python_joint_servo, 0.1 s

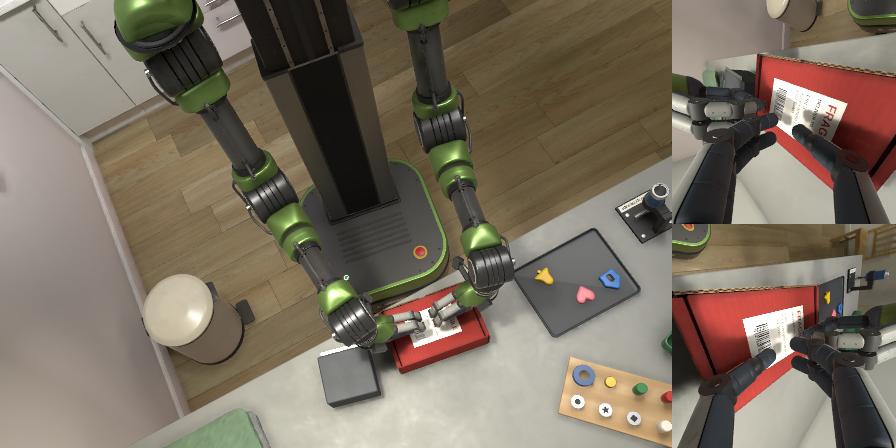R joints -15 17 81 6 -96 -75, 553 19 939, -1 72 -69, -1 69 72, 15, tips 0 -18 146, 12 15 147, -12 15 146. L joints -3 12 88 5 -99 -79, 553 87 940, 8 -71 -70, -8 70 -71, 15, tips 0 17 146, 12 -15 147, -12 -15 146. Torso joints 742. Base. Camera 905 1 2394, -41 -5 -91, 28 94 -17
right.servo_j([-0.265, 0.297, 1.410, 0.103, -1.680, -1.311])
right.gripper.move(0.015)
right.move_thumb(0.000, -0.018, 0.146)
right.move_index(0.012, 0.015, 0.147)
right.move_middle(-0.012, 0.015, 0.146)
left.servo_j([-0.056, 0.208, 1.538, 0.096, -1.728, -1.384])
left.gripper.move(0.015)
left.move_thumb(0.000, 0.017, 0.146)
left.move_index(0.012, -0.015, 0.147)
left.move_middle(-0.012, -0.015, 0.146)
torso.move(0.742)
base.move(0.000, 0.000, 0.000)

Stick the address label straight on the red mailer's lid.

right.servo_j([-0.263, 0.301, 1.409, 0.105, -1.684, -1.313])
right.move_thumb(0.000, -0.017, 0.146)
left.servo_j([-0.055, 0.210, 1.538, 0.097, -1.731, -1.385])
left.gripper.move(0.014)
left.move_thumb(0.000, 0.016, 0.146)
left.move_middle(-0.012, -0.015, 0.147)
